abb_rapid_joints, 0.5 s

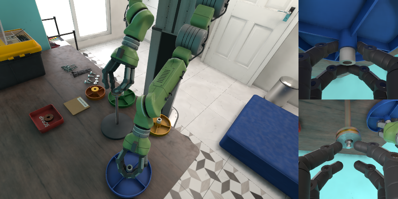R joints -30 -10 40 86 128 103 89, 558 -23 247, 60 -5 -80, 9 100 1, 16, tips 18 -16 146, 18 16 146, -18 17 147, -18 -17 146. L joints -8 38 -2 33 157 40 100, 726 135 42, 58 4 -81, -7 100 0, 19, tips 19 16 146, 18 -19 145, -18 -5 141, -18 5 141. Torso joints 800. Base. Camera 932 227 632, -69 -21 -69, -40 91 12
T_ROB_R: MoveAbsJ [-29.5,-9.8,40.3,86.2,128.4,102.5,88.9], vmax, fine, tool0;
T_ROB_R: g_MoveTo 15.7;
T_ROB_R: Set_thumb [17.6,-15.7,145.9];
T_ROB_R: Set_index [18.4,16.0,145.5];
T_ROB_R: Set_middle [-18.4,16.7,146.9];
T_ROB_R: Set_ring [-18.4,-16.8,146.2];
T_ROB_L: MoveAbsJ [-8.4,38.4,-2.1,32.6,156.9,39.9,100.3], vmax, fine, tool0;
T_ROB_L: g_MoveTo 19.2;
T_ROB_L: Set_thumb [18.6,16.5,145.6];
T_ROB_L: Set_index [18.4,-18.7,145.3];
T_ROB_L: Set_middle [-18.4,-5.1,141.2];
T_ROB_L: Set_ring [-18.4,4.9,141.2];
Set_torso [800.0];
Set_base [0.0,0.0,0.0];

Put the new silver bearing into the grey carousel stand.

T_ROB_R: MoveAbsJ [-29.5,-9.0,33.1,83.3,132.6,92.1,96.3], vmax, fine, tool0;
T_ROB_R: g_MoveTo 21.1;
T_ROB_R: Set_thumb [18.8,-18.2,146.9];
T_ROB_R: Set_index [18.4,17.7,147.1];
T_ROB_R: Set_middle [-18.4,17.1,147.0];
T_ROB_R: Set_ring [-18.4,-17.1,146.3];
T_ROB_L: MoveAbsJ [-8.4,38.8,-2.2,32.3,156.9,40.0,100.3], vmax, fine, tool0;
T_ROB_L: g_MoveTo 4.4;
T_ROB_L: Set_thumb [18.6,-10.1,132.0];
T_ROB_L: Set_index [18.4,19.4,124.3];
T_ROB_L: Set_middle [-18.4,17.7,127.5];
T_ROB_L: Set_ring [-18.4,-17.9,127.5];
Set_torso [799.1];
